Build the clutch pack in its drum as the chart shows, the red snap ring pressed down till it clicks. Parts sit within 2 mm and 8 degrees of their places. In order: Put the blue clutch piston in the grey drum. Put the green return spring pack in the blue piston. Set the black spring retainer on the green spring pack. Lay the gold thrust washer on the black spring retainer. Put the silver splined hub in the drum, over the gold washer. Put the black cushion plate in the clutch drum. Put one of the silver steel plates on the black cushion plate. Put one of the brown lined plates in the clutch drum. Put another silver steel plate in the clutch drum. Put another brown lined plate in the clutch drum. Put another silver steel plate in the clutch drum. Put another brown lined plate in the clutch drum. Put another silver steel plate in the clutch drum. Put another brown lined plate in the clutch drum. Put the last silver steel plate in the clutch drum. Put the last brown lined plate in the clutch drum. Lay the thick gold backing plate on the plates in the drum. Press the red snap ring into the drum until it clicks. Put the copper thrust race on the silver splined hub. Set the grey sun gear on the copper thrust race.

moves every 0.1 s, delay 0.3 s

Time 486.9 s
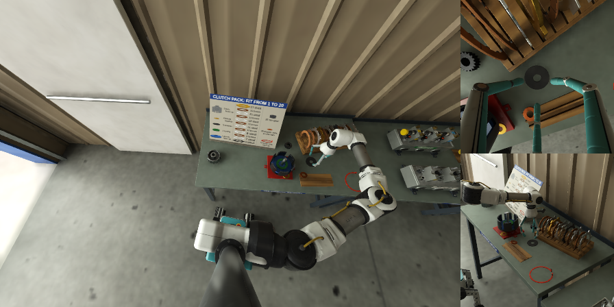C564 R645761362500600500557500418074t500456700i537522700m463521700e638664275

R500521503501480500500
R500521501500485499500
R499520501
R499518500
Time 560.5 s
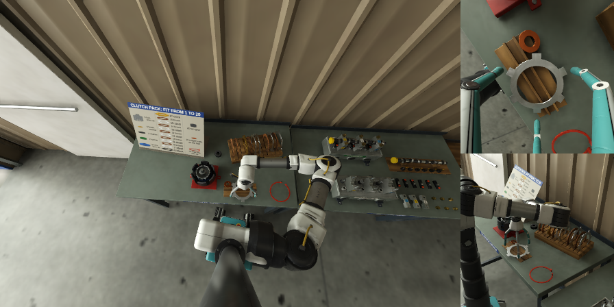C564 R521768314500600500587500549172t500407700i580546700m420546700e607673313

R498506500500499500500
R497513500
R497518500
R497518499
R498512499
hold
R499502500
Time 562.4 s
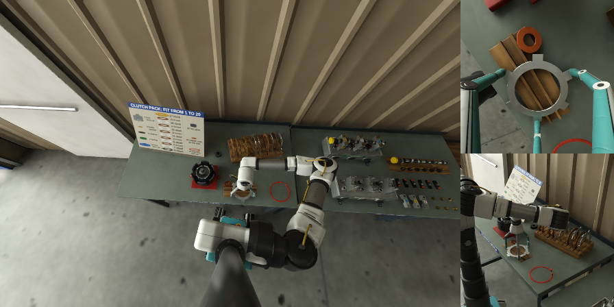C564 R521775314500600500587500550152t500419699i571541700m428542700e606677313

R490445503500498500500
R481436505500496500500
R471433509500494500500
R459438513500492499500
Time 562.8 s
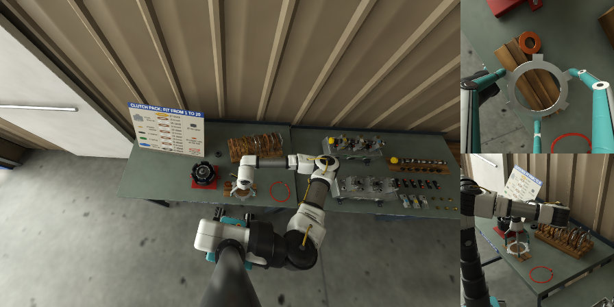C564 R520768314500600500587500550152t500419699i571541700m428542700e606673313

R448445517500490499500
R439455520500488499500
R434463522500486500500
R430469523500486500500i470484503
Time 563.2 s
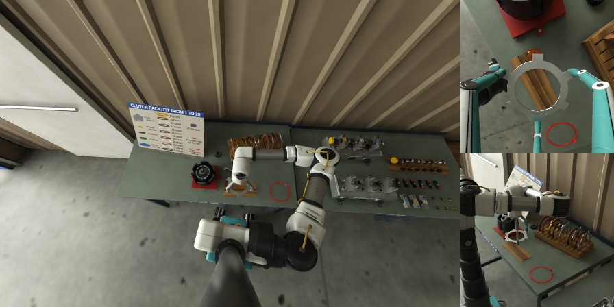C564 R512749318500600500583500555152t500419699i571541700m428542700e601664318

R429472523500486501500
R428474524500486500500
R428477524500485501500
R428487524500485500500
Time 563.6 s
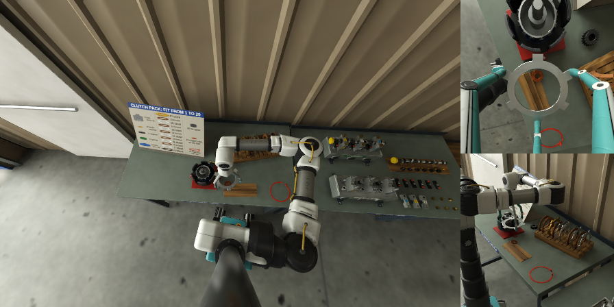C565 R491737325501600500574500567152t500419699i571542700m428542700e578657329

R430500523500486501500
R441521519501488500500
R455538514501491501500
R472543508
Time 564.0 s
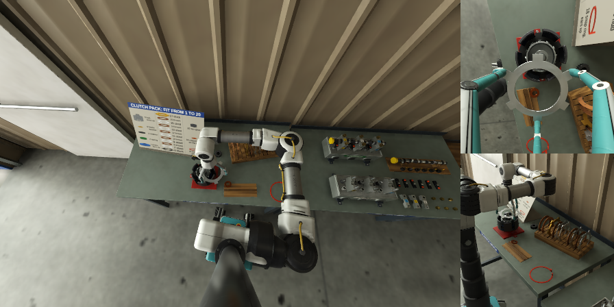C565 R472732332501600499564500577152t500419699i571542700m428542700e563655332

R486538504501497501500
R494525501
hold
hold
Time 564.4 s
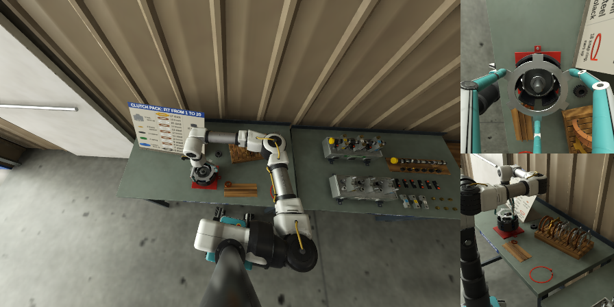C565 R460742337501600499557500582152t500419699i571542700m428542700e549660332

hold
hold
hold
hold
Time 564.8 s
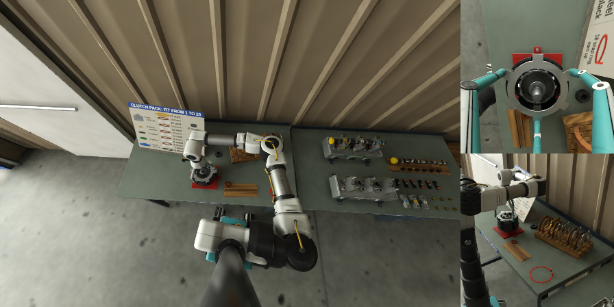C565 R459747337500600500556500583152t500419699i571542700m428542700e547663332

hold
R500498499
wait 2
R500500499
R500502499
R500503499
R500504499m531483503
R500505499499500500500
R500507499
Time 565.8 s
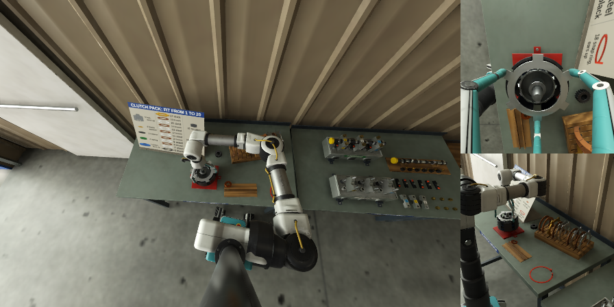C565 R459748337500600500556500583152t500419699i571542700m428542700e547664332

R500510499
R499513499
R499519499
R499525499
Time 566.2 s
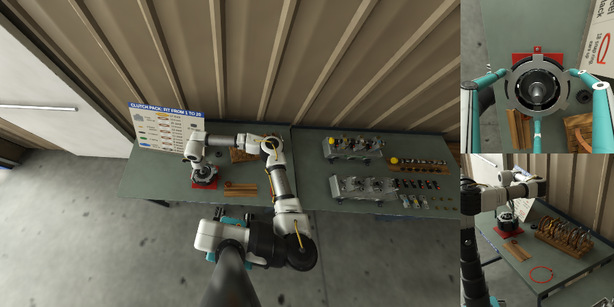C565 R459750337500600499556501583152t500419699i571542700m428543700e547665332

R500526499
R500522499
R500514499
R499507499
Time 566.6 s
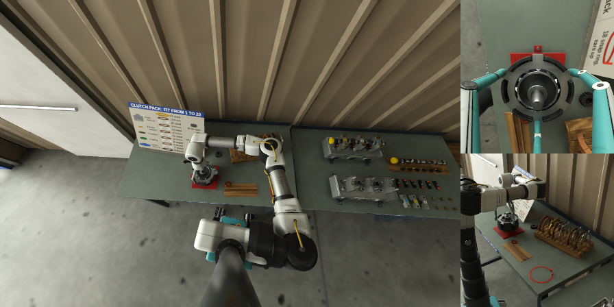C565 R459756337500600499556501583152t500419699i571542700m429543700e546669331

R499502499
Ri470484503m530481503
hold
hold
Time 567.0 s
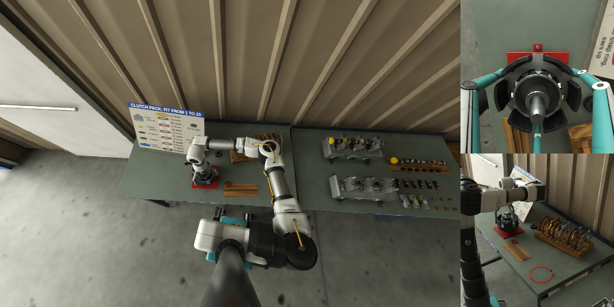C565 R459761337500600499556501583152t500419699i571542700m429543700e546671331

Rt500511502i485492503m515491503
R500499499t500501500i500499500m500501500
Rt500499500i501500500m499501500
Rt500498500i501501500
Rt500498500i501501500m499500500
Rt500498500i502501500m498501500
Rt500493500i505503500m495503500
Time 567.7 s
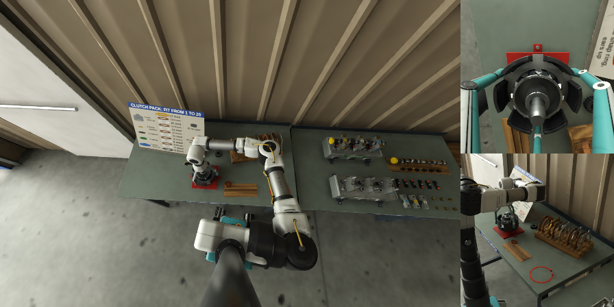C565 R459761337500600499556501583155t500418699i573542700m427544700e546671331

Ri504502500m496501500
Rm498500500
hold
R499494499
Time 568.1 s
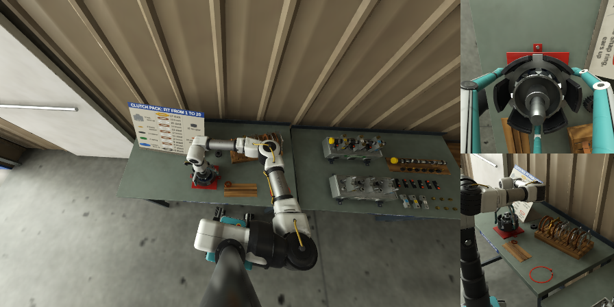C565 R459761337500600499556501583167t500411699i577545700m422546699e546671331

R499483499
R499467499
R499450500
R501439501t500506500i496497500m505497500
R505433505500502500500t500512500i491494500m510494500
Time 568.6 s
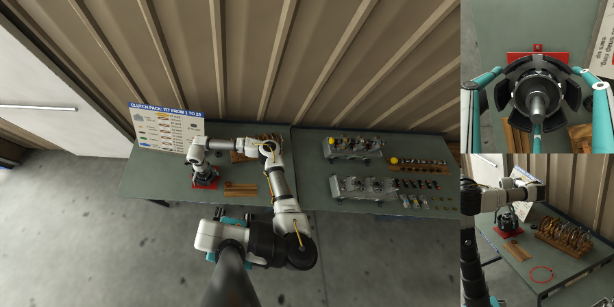C565 R459759337500600499556501583169t500409699i578546700m421545699e546669331

R514438513500507499500t500513500i491494500m510494500
R527450526500514499500t500512500i491495500m510494500
R539464537500519500500t500513500i491495500m510494500
R547475545500523500500t500513500i491495500m510494500
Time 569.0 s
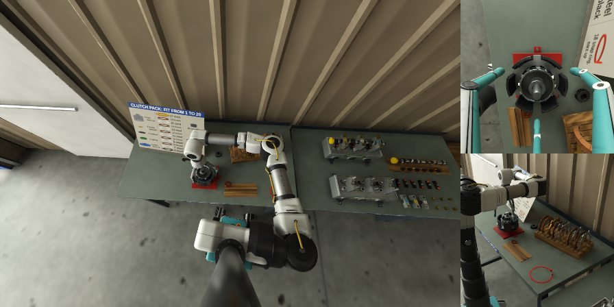C565 R460741338500600499557501582150t500419699i571541700m430541700e549659332

R550480548500524500500t500512500i491495500m510494500
R551482549500525499500t500513500i491495500m510494500
R551483549500525499500t500512500i490495500m510494500
R551484549501525499500t500512500i490495500m510494500
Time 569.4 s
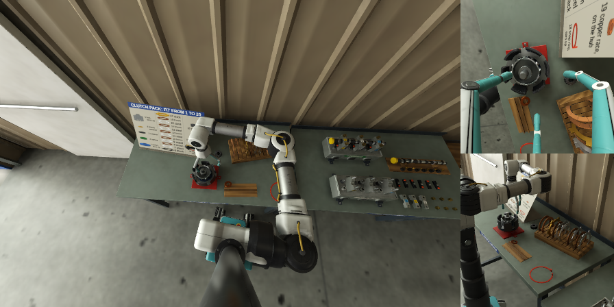C565 R471730349500600499571501570120t500436699i560534700m442533700e560653332

R551484550501525500500t500512500i490494500m510494500
R551484549501525500500t500512500i490494500m510494500
R550491548501525500500t500512500i490494500m511494500
R548504546500524499500t500512500i490494500m511494500
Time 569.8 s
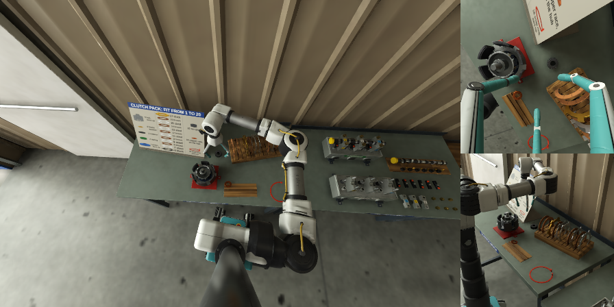C565 R484726362500600499585500552094t500450699i549529700m454527699e568651331

R540522538500520499500t500512500i490494500m511494500
R528540527500514499500t500512500i489494500m511494500
R515548515501508499500t500512500i489494500m511494500
R506547506t500512500i489493500m511494500
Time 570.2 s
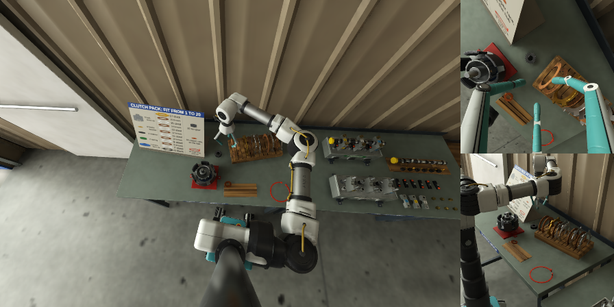C565 R501723378500600499597500525058t500469699i534520700m469518700e576651329

R502540502501502500500t500505500i489493500m511494500
R499534500t500503500i490494500m505497500
R499528499i495497500m504498500
R498525499t500503500i497498499m503498499
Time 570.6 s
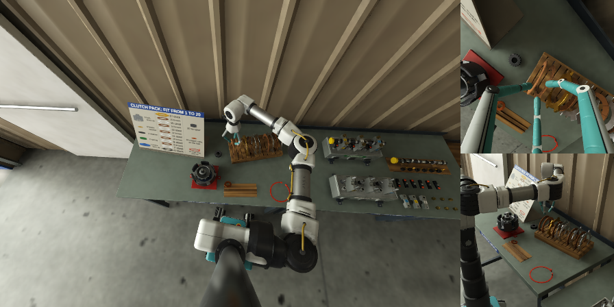C565 R507735384500600499599500516030t500483699i522513700m481511700e577656329

R498519499t500509497i490494496m511493496
Rt500500501i498499500m500499500
Rt500497501i501501501m497502501
Rt500496501i504502502m494503502
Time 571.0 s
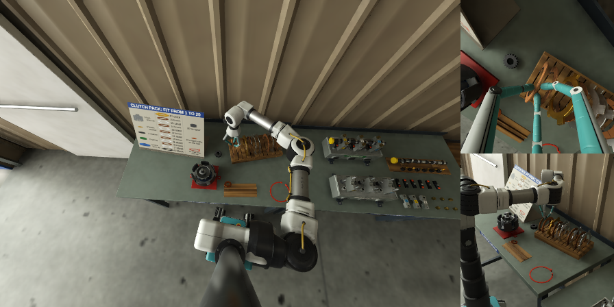C565 R507745384500600500599500516015t500487699i513507700m488507699e576662329

Rt500499500m498501501
hold
hold
hold
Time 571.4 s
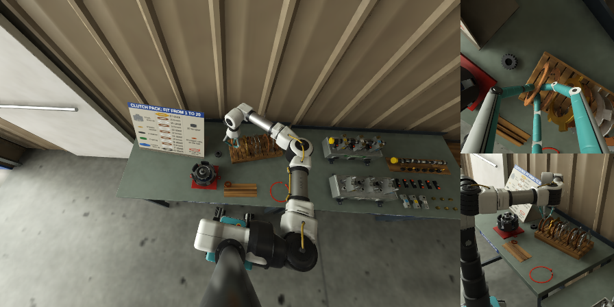C565 R507748384500600500599500516013t500487700i511506699m489506699e576663329

Rt500502500i498499500m502499500
Rt500506500i495497500m505497500
hold
Rt500506500i495497500m505497500
R499498499t500501500i495497500m505497500
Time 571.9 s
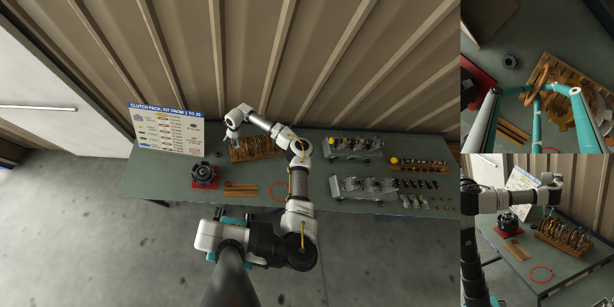C565 R507748384500600500599500516011t500488700i510506700m489506700e576663329

R499492499t500502499i498499499m502499499
R499482498t500506497i494496496m506496496
R499468496t500509496i492495495m509495495
R500456491t500508497
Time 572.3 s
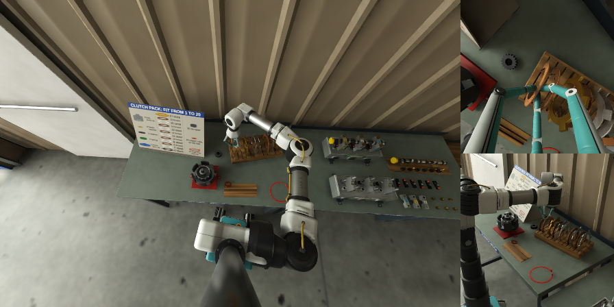C565 R507748384500600500599500516002t500491700i506504700m494504700e576663329

R503459475i493495497m507494497
R506470456
R508485440i494497498m506497498
R509495431500501499500
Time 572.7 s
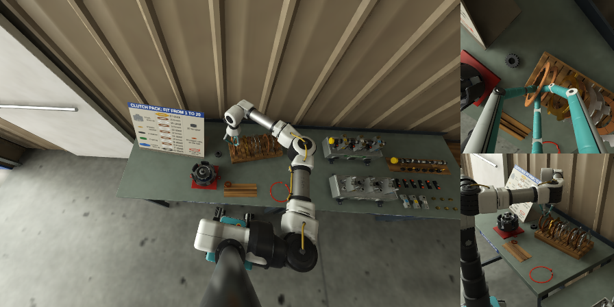C565 R507738382500600500599500516000t500497698i503501698m497501698e579658328

R507501428499503499500
R506503427499504499500
R504505427499505500500e526500488
R503507427499505500500
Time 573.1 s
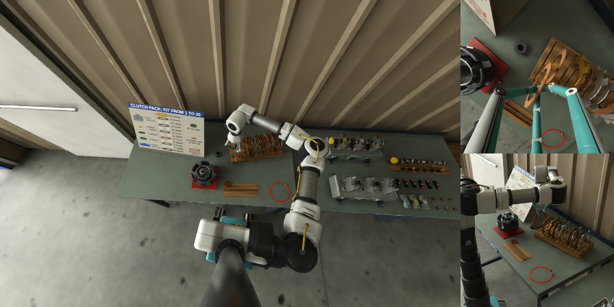C565 R509734366500600501599500515000t500496698i506502699m496501698e587656326

R501508426499506500500
R500509426499507500500
R499510427499507500500
R499512429499507500500
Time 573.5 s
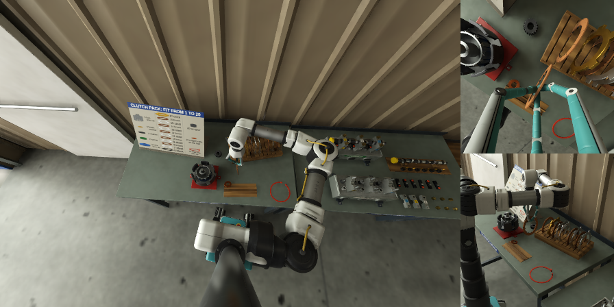C565 R511736345500600501599500510000t500496698i506502699m497501698e595655322

R499517440499506500500
R499523454499505500500
R499525472
R499523485
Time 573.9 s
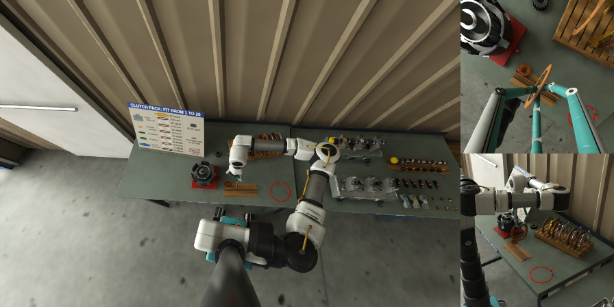C565 R511740321500600500600500502000t500496698i506502699m497501698e598658320

R499515493
hold
hold
hold
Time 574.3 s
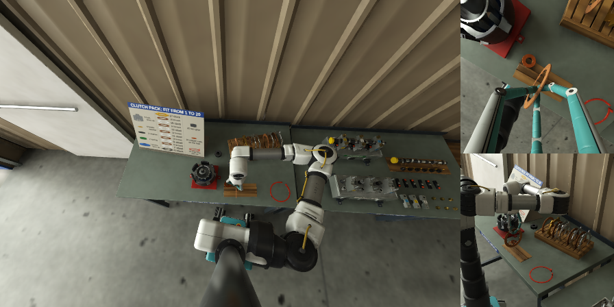C565 R511747314500600499600500500000t500496698i506502699m497501698e598663320

hold
hold
hold
R498499500
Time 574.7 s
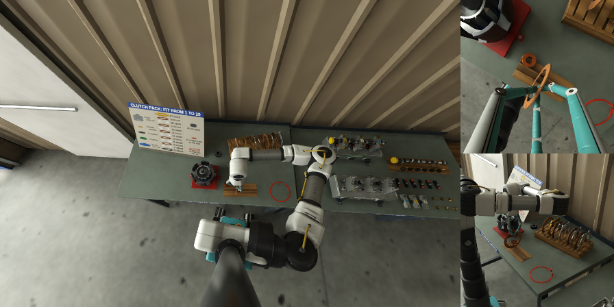C565 R511748314500600499600500500000t500496698i506502699m497501698e598664320

hold
hold
hold
R506500499t500503499i492497497m504499498
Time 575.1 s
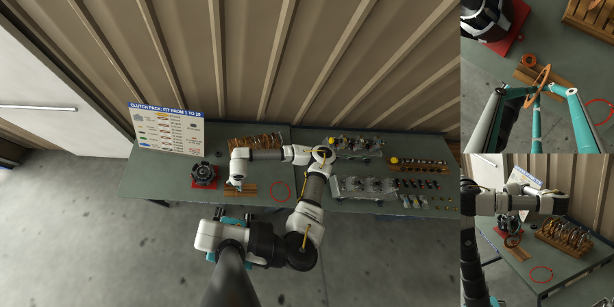C565 R510748314500600499600500500000t500496698i506502699m497501698e598664320

R513500499t500500501i496499499m500501500
R521501499t500496501i501502500m496503501
R524501499t500492501i505504500m493505501
R525501499
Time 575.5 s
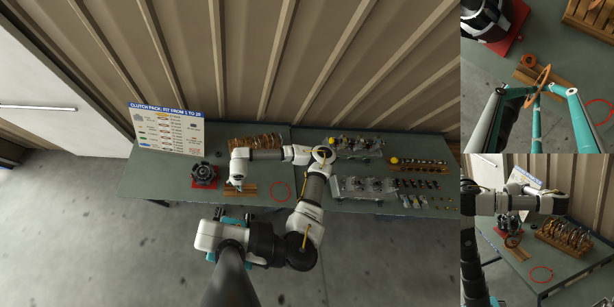C565 R512748314500600499600500500000t500495699i506503700m496501698e600664319

R525502499m496503500
R529505499e528494479
R532508499e533496475
R536515499
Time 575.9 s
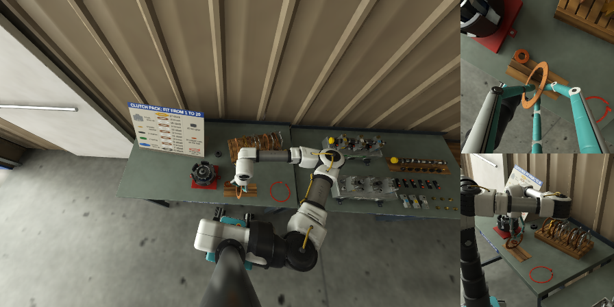C565 R519749314500600499600500500012t500488700i511506700m489506699e607663315

R537521499
R535529499
R532534499
R528538499
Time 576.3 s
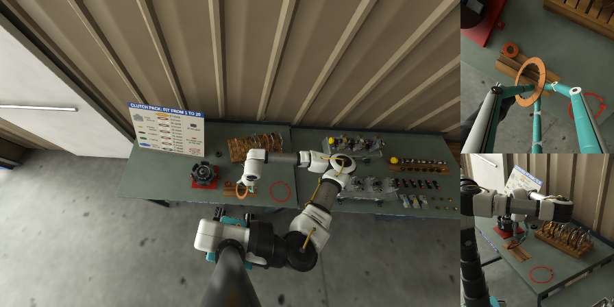C564 R530753314500600499600500500013t500487700i511507700m489507699e616663307

R523540499501500499500m500499500
R517536499
R511530499t500497500i502501500m498500501
R506519500t500490499i507504500m492504500
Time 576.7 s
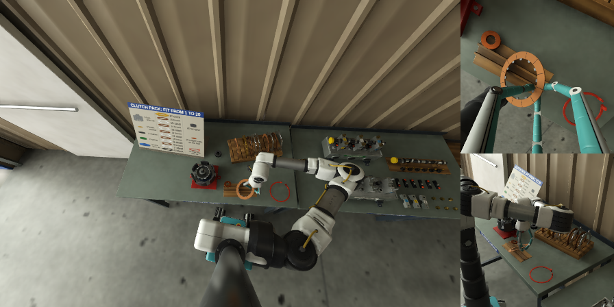C564 R538762314500600499600500500014t500487700i511507700m488507699e622666301

Rt500491500i508505500m490505500
Ri506503500m491505499
Rm498501500
R499500499
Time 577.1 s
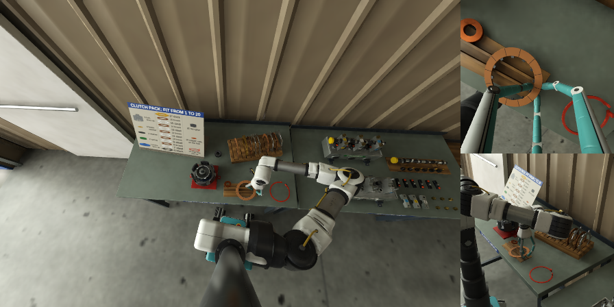C564 R542772314500600500600500500029t500478699i517510700m481510700e624671297

R498498499m502499500
R496490499
R492482499t500497500i502501500m499501500
R485483499500495500500t500492500i507504500m494504500e493491510
R478489499500490500500t500487500i512507500m489507500
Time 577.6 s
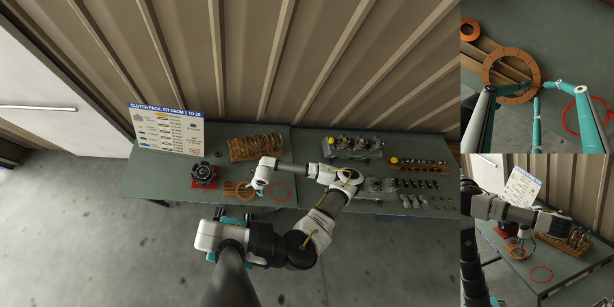C564 R542772314500600500600500500033t500477700i520511700m479512700e624671297

R474496499500485500500t500484500i514508500m486508500
R472499499500482500500t500484500i515509500m485508500
R472500499500480500500t500484500i515509500m485508500
R473501499500480500500t500484500i515509500m485509500
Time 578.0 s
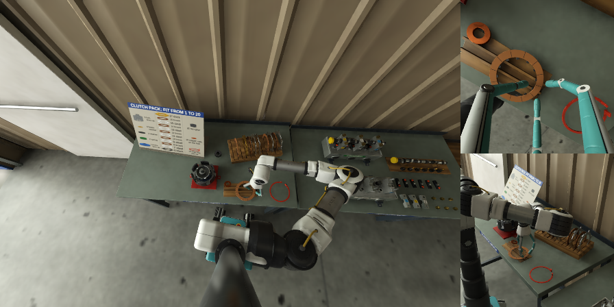C564 R538768314500600500600500505055t500466700i529517700m471517700e620669302

R477501499500482500500t500483500i515508500m485509500
R481501500500486500500t500483500i515508500m485509500
Rt500483500i515508500m485509500
Rt500485500i514508500m486508500
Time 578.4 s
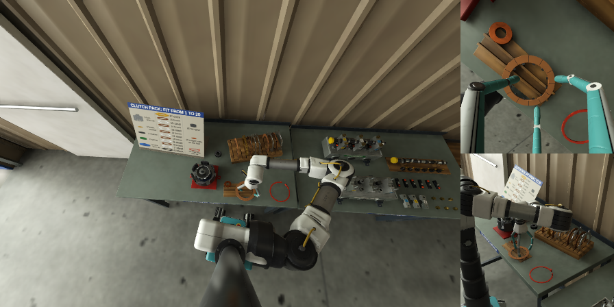C564 R530768314500600500597500525099t500444700i549528700m451528700e613670308

hold
R498499499i504503499
hold
hold
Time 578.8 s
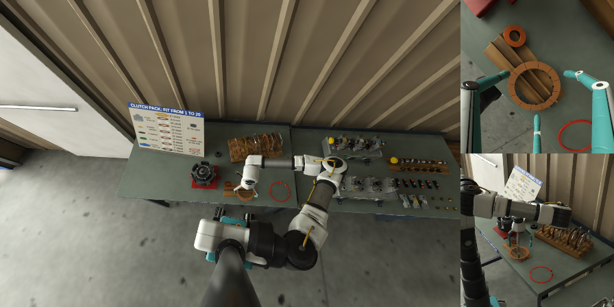C564 R527768314500600500594500534144t500422700i568539700m432539700e611671310

R498502497500502500500
R498504495500504499500
R498509493500506499500
R498512494500506499500
R498514495500505500500
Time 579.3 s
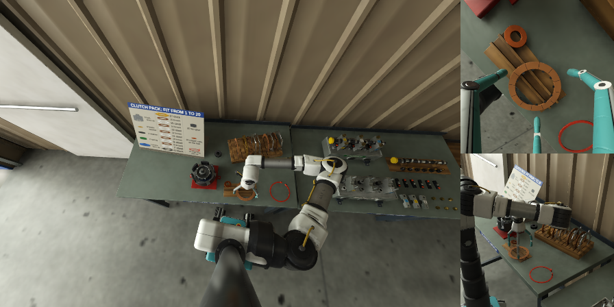C564 R526769314500600500594500533148t500420700i570540699m430540700e611671310

R498513497
R498509498
hold
R499502499
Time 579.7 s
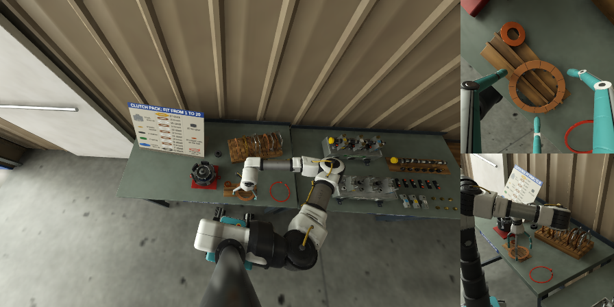C564 R526773312500600500596500527148t500420700i570540699m430540700e610674310

Rt500501499i497498500m501499499
Rt500507499i492495500m506497499
Rt500511500i489494500m510495500
Rt500503501i497498501m503498501
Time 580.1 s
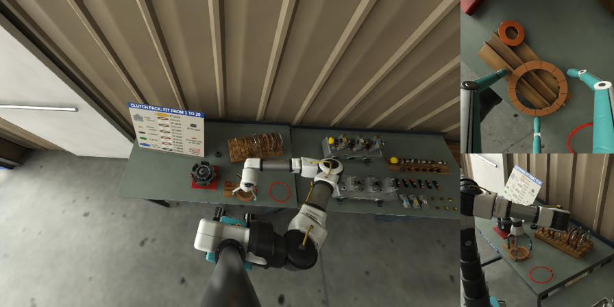C564 R526774312500600500596500527148t500420700i570540699m430540700e610675310

Rt500507501i491495501m509494501
Rt500507500i490494501m510494501
hold
Rt500506500
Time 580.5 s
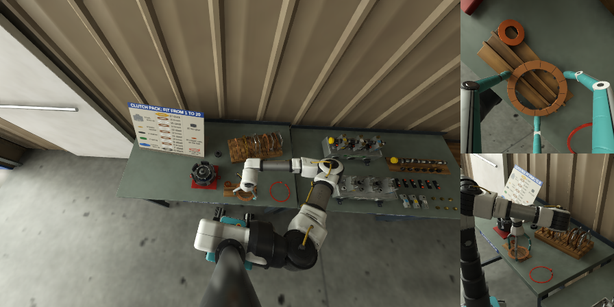C564 R526774312500600500596500527129t500429700i561535700m438535700e610675310

R499497499
R498488500
R497477500
R492460502500501500500e500477506
R484448504500502500500
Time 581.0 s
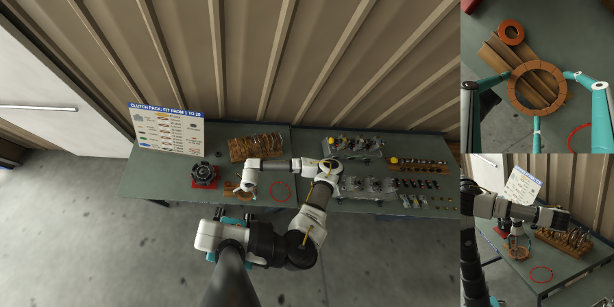C564 R526774312500600500596500527126t500431699i559534700m439535700e610675309

R471441509500503500500
R459442513499505499500
R446450518500507500500
R437458521500508500500
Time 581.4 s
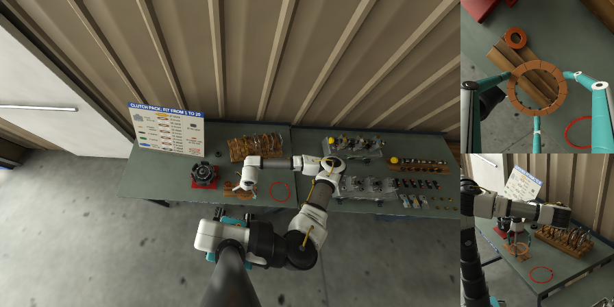C564 R524765313500600500596500526126t500431699i559534700m439535700e610670311

R431466523500509500500
R429470523500509500500
R428472524500509500500
R428473524500509500500
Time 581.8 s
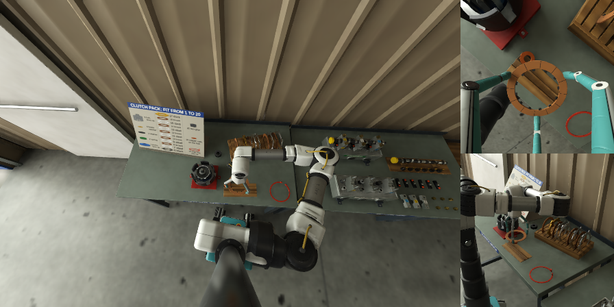C564 R511750318500600500598500520126t500431699i559534700m439535700e598663320

R428472524501509500500
R428474524501510500500
R428477524501510501500
R430486523500509501500
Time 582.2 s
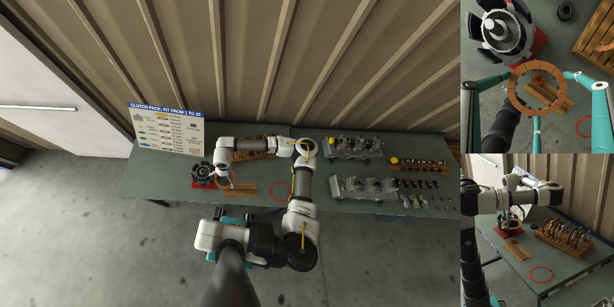C565 R491741325501600499599499511126t500431699i559534700m439535700e578661329

R440507519500508501500
R454528514
R472539508501504500500
R486537504i491496501
